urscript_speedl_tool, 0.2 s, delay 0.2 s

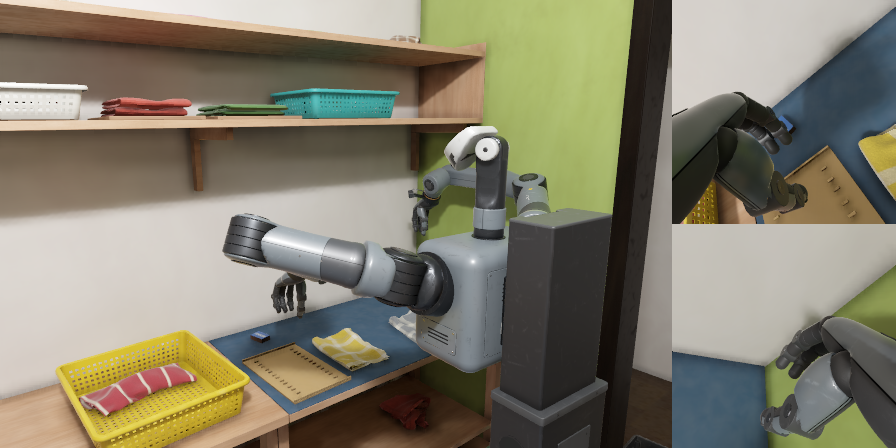R 311 388 1759, 0 100 0, -14 0 99, 45, tips 17 16 124, 26 78 124, 6 78 125, -15 78 121. L -130 520 1311, 1 100 -3, 58 -3 -81, 46, tips 17 -15 124, 26 -78 125, 6 -78 125, -15 -79 121. Base. Camera 663, 0 20 98, 100 2 0

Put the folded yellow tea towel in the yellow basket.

speedl(in_tool([0.000, 0.000, 0.000, 0.00, 0.00, 0.00]), a=5) # right
rq_move(135) # right
set_thumb([0.000, 0.000, 0.000]) # right
set_index([0.000, 0.000, 0.000]) # right
set_middle([0.000, 0.000, 0.000]) # right
set_ring([0.000, 0.000, 0.000]) # right
speedl(in_tool([0.144, -0.010, 0.048, 0.00, -0.03, 0.02]), a=5) # left
rq_move(131) # left
set_thumb([0.000, 0.000, 0.000]) # left
set_index([0.000, 0.000, 0.000]) # left
set_middle([0.000, 0.000, 0.000]) # left
set_ring([0.000, 0.000, 0.000]) # left
set_base([0.000, 0.000, 0.00])
